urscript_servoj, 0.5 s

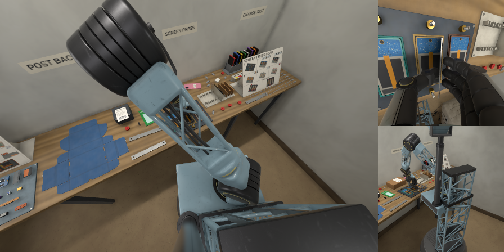R joints -61 38 -43 124 0 28 94, 579 123 75, 15 -39 -91, 31 -86 41, 5, tips 0 -16 175, 30 13 178, 0 13 178, -30 13 177. Torso joints 488. Base. Camera 8 194 804, 52 -7 -85, -14 -99 0
servoj([-1.0651, 0.6571, -0.7470, 2.1589, 0.0051, 0.4944, 1.6424])
rq_move(246)
set_thumb([0.000, -0.016, 0.175])
set_index([0.030, 0.013, 0.178])
set_middle([0.000, 0.013, 0.178])
set_ring([-0.030, 0.013, 0.177])
set_torso([0.488])
set_base([0.000, 0.000, 0.0000])

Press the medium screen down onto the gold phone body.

servoj([-1.0846, 0.6795, -0.7423, 2.1594, 0.0108, 0.4831, 1.6594])
rq_move(230)
set_thumb([0.000, -0.022, 0.175])
set_index([0.030, 0.019, 0.178])
set_middle([0.000, 0.019, 0.178])
set_ring([-0.030, 0.019, 0.177])
set_base([0.000, 0.000, 0.0003])
